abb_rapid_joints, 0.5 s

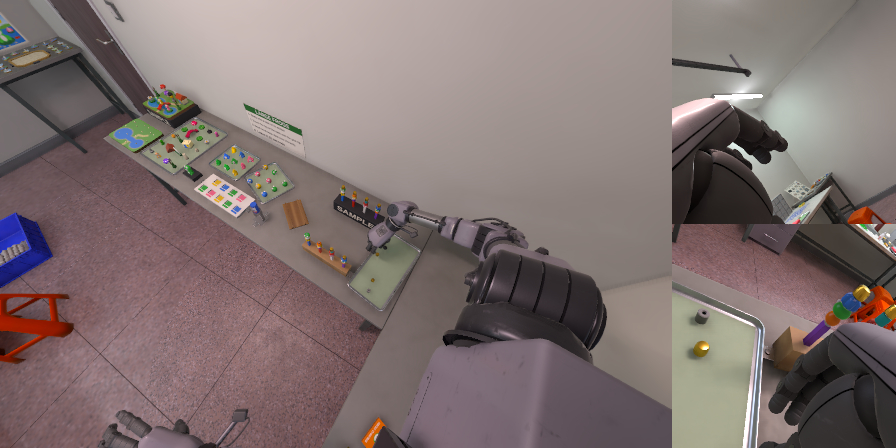R joints -19 47 79 92 -59 -93, 265 -481 90, 0 0 -100, 45 89 0, 22, tips 15 28 124, 22 66 126, 5 65 125, -11 40 66, -27 38 59. L joints -26 8 136 136 31 -134, 443 257 384, 75 26 -61, -59 -17 -79, 96, tips 15 12 123, 26 -105 124, 5 -106 125, -16 -106 122, -40 -102 103. Torso joints 666. Base. Camera 197 -55 983, 28 -42 -87, -83 -55 0
T_ROB_R: MoveAbsJ [-18.6,46.6,79.0,91.8,-58.8,-93.1], vmax, fine, tool0;
T_ROB_R: g_MoveTo 22.0;
T_ROB_R: Set_thumb [15.1,28.4,124.4];
T_ROB_R: Set_index [22.1,65.6,125.7];
T_ROB_R: Set_middle [5.0,65.1,125.5];
T_ROB_R: Set_ring [-11.3,39.9,66.1];
T_ROB_R: Set_little [-27.0,37.5,59.5];
T_ROB_L: MoveAbsJ [-25.7,8.3,136.1,135.9,31.5,-133.9], vmax, fine, tool0;
T_ROB_L: g_MoveTo 96.0;
T_ROB_L: Set_thumb [15.0,12.0,123.1];
T_ROB_L: Set_index [25.9,-105.4,124.4];
T_ROB_L: Set_middle [5.0,-106.2,125.3];
T_ROB_L: Set_ring [-16.1,-106.3,121.7];
T_ROB_L: Set_little [-39.7,-102.0,103.2];
Set_torso [666.4];
Set_base [0.0,0.0,0.0];

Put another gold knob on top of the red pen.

T_ROB_R: MoveAbsJ [-11.6,43.4,69.0,88.5,-69.5,-106.9], vmax, fine, tool0;
T_ROB_R: Set_thumb [15.2,28.4,124.4];
T_ROB_R: Set_index [22.0,65.6,125.7];
T_ROB_R: Set_middle [5.0,65.5,125.9];
T_ROB_R: Set_little [-27.1,36.8,59.5];
T_ROB_L: MoveAbsJ [-25.7,8.2,136.1,135.9,31.4,-133.9], vmax, fine, tool0;
Set_base [0.1,0.0,0.0];
